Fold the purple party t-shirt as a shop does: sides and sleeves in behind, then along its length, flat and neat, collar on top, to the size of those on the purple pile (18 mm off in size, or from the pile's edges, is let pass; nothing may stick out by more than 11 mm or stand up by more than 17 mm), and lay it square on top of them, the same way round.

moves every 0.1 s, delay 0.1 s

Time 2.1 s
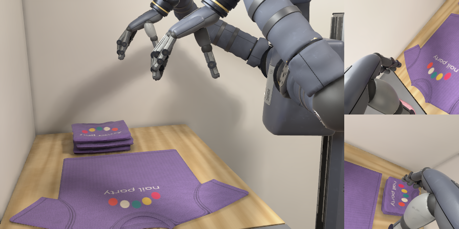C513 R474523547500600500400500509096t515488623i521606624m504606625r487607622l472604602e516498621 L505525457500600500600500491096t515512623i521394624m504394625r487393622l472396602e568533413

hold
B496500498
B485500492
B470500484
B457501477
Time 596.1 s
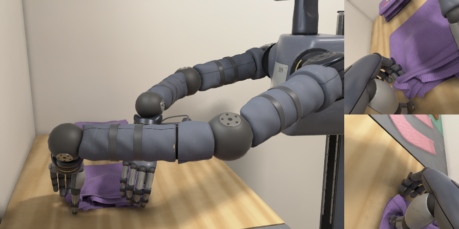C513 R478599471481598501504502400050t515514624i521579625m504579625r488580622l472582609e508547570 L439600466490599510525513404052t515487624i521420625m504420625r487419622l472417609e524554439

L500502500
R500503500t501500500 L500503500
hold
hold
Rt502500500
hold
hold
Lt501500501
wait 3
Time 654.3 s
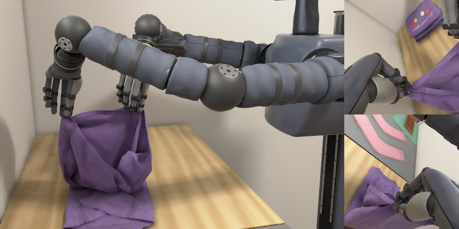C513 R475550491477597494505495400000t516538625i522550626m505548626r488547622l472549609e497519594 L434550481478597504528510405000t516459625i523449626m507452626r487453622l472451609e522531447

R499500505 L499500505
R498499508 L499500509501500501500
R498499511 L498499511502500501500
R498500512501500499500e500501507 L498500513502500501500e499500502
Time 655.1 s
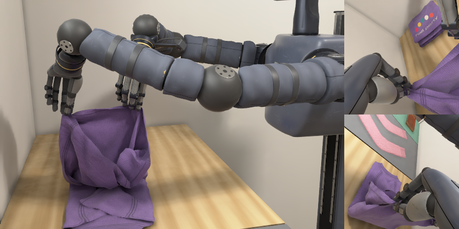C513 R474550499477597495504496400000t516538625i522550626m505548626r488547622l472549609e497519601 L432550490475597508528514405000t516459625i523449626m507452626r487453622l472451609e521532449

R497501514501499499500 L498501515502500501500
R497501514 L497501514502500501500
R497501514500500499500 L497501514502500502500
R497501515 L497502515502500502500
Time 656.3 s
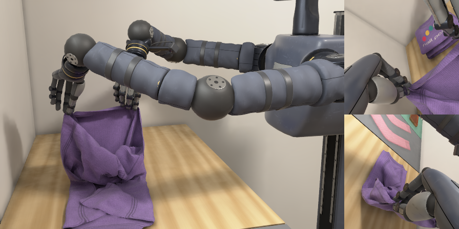C513 R470555518480598496505497400000t516538625i522550626m505548626r488547622l472549609e499525617 L428555509470594516527524407000t516459625i523449626m506452626r487453622l472451609e518538456

R497507513 L497508513502500501500
R498507513 L498508513502500501500
R498509513 L498508512502499502500
R498509511500500499500 L498509511
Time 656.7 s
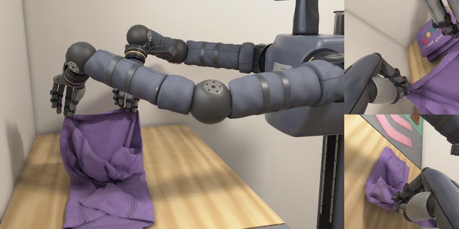C513 R468558524481598496505497400000t516538625i522550626m505548626r488547622l472549609e500526622 L427558515468593518527527408000t516459625i523449626m506452626r487453622l472451609e518541458

R498510510 L498510510501500501500
R498510510 L498511510501500501500
R497511511 L498511510502500502500
R498512510 L499511510
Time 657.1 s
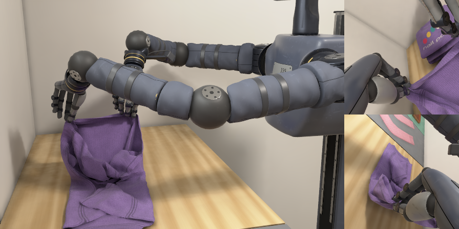C513 R467562528482598496505497400000t516538625i522550626m505548626r488547622l472549609e502529625 L426563519466592520527529408000t516459625i523449626m506452626r487453622l472451609e517544460

R498512509501500499500 L499512510501500501500e501505502
R498512509 L498512509501499501500
R498513510 L498513508501499501500
R499513510 L499513509501500501500
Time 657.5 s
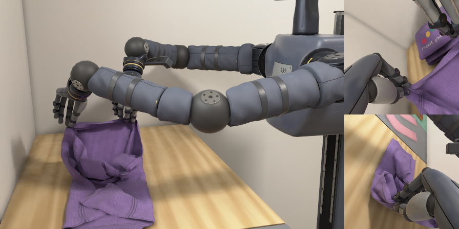C513 R466568532483598497505498400000t516538625i522550626m505548626r488547622l472549609e503532629 L425568523465591521527531409000t516459625i523449626m506452626r487453622l472451609e517547462

R498512510 L498512510501500502500
R498511510500500499500 L498511510
R498511509 L498512510501500501500
R498511509500500499500 L499512509501500501500
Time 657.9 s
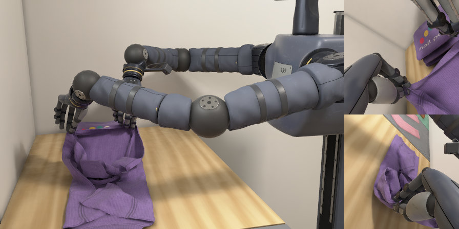C513 R465573537483599497505498400000t516538625i522550626m505548626r488547622l472549609e504535632 L424573528463590522526533409000t516459625i523449626m506452626r487453622l472451609e517550464

R498512510500500499500 L498512509501499501500
R498511510500500499500 L498512510501499501500
R498512510500500499500 L499512510501500501500
R498512509e503502505 L499511509501500502500
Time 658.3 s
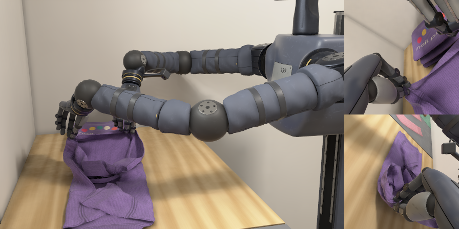C513 R465578541485599497505497400000t516538625i522550626m505548626r488547622l472549609e506538635 L423579532462589523527535410000t516459625i523449626m506452626r487453622l472451609e517553467

R498512509501500499500 L498512509
R498511509 L498513509501500501500
R498512510500500499500 L498512509
R498512510 L498511510501500501500
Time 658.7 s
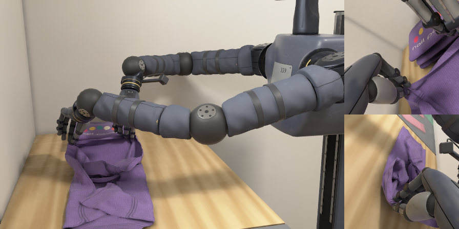C513 R464584545486599498505498400000t516538625i522550626m505548626r488547622l472549609e507540637 L422584536460588524526536411000t516459625i523449626m506452626r487453622l472451609e518556471

R498512509500500499500 L499512510
R498512509 L499513509501500500500
R498513509 L498512508502500500500
R498512509 L498512508
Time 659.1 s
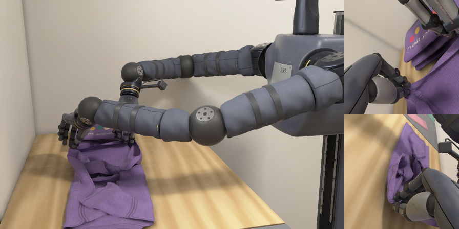C513 R463589549487599497505498400000t516538625i522550626m505548626r488547622l472549609e509543639 L422589540460588526526538411000t516459625i523449626m506452626r487453622l472451609e518558475

R499512508 L499512509e500500508
R499511507500500499500 L499511507501500500500e499499507
R499510505 L499509505e499499506
R499507504 L499507504e500498505
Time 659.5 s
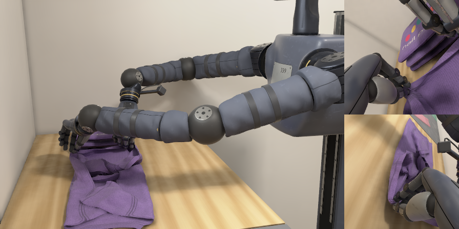C513 R462594552488599497505498400000t516538625i522550626m505548626r488547622l472549609e510545641 L421594543460587527526540412000t516459625i523449626m506452626r487453622l472451609e517559479

R500505503 L499504502e500498503
L500502501
hold
hold
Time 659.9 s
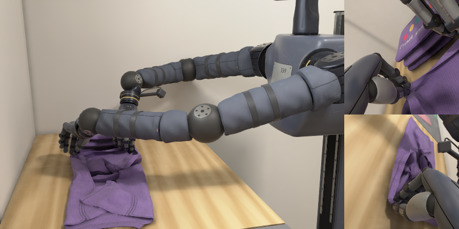C513 R462596553488599497505498400000t516538625i522550626m505548626r488547622l472549609e511546641 L421596544459587527526540412000t516459625i523449626m506452626r487453622l472451609e517558481

hold
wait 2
R499497501t503530486i497484493m500493496r500502500l500502500 L500496501500499501500t503469485i496516493m498508495r500498500l500498500
R499493502t501512494i498499499m499506499r500507500l499507501 L499492501t501488494i498502498m498496499r500493500l498491501
R500487501500501500500t500490499i499515500m499518500r499524502l498519501 L500487500499499500500t500513499i498484501m499478502r499477502l499480501e496489493
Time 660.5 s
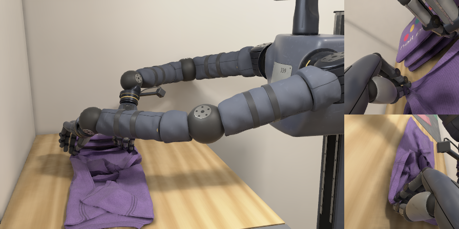C513 R461595553488599497505498400000t515538625i521550626m504548626r488548622l472550609e511546641 L421595544459587527526540412000t515451623i525452625m504454624r487452622l472450609e517558480

R502482498500502500500t500482500i500518500m500521500r500519500l500520500 L500482499499498499500t501524503i498479501m500473503r499478500l500479500
R503479494500504499500t501479501i500520499m500516500r500517500l501513499 L501479496499497498500t502529504i499482500m500480502r501484500
R505478489500506499500t500489501i500511500m500509500r500507499l501507499 L503479492499496496500t500517501i498489499m500493499r501493499l502493499
R506479485500508498500t500497500l501505499e496485497 L503479489499495496500t499507500i498495499m500499498l501496499
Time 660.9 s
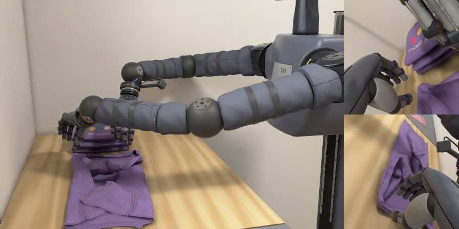C513 R462587552489599498500498400034t515522624i521571625m504570625r487571622l472571610e511543642 L421587543460588524530538412031t516476625i522430626m504428627r487428622l472428610e516554476

R506481484500509497500e495486495 L504481488499495495500
R505484485500508497500 L504483488498495495500t500499500l500499500
R505487487500507498500 L503486490498495496500
R504491490499505499500 L503491493499496497500
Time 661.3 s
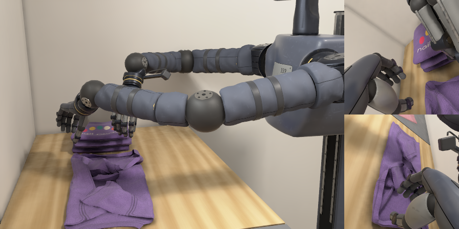C513 R465580546492600499488498401037t515521624i521573626m504573625r487573622l472575609e508538639 L422580538464591519539533414037t515479625i521427625m504427625r487427622l472425609e516548469

R502495493499503499500 L502494495i500501500
R501497496 L501497497500499499500
R500499499500501500500
R500500500
